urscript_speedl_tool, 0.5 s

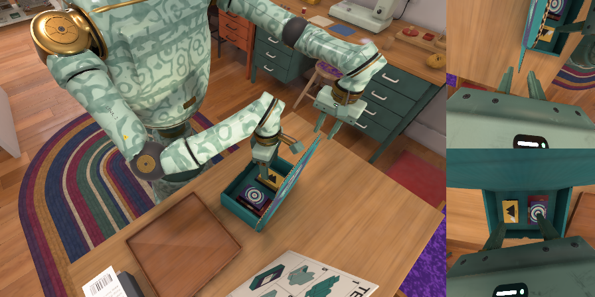R 136 590 388, 18 98 -9, -47 1 -88, 64. L 287 508 453, -8 99 -6, -78 -2 63, 30. Base. Camera 746, 0 79 61, 100 0 0

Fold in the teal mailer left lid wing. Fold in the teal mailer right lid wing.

speedl(in_tool([-0.025, 0.209, -0.110, 0.18, -0.09, -1.09]), a=5) # right
rq_move(106) # right
speedl(in_tool([0.001, 0.000, 0.000, 0.00, 0.00, 0.00]), a=5) # left
rq_move(185) # left
set_base([0.000, 0.000, 0.000])
